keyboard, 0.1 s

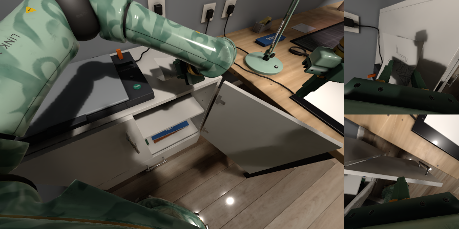R 400 278 265, 0 100 -1, 93 0 -37, 0. L 24 297 403, -36 65 67, 31 76 -57, 43. Camera 1149, 0 83 55, 100 0 0

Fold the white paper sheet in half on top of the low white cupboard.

L> d5 s10 z35
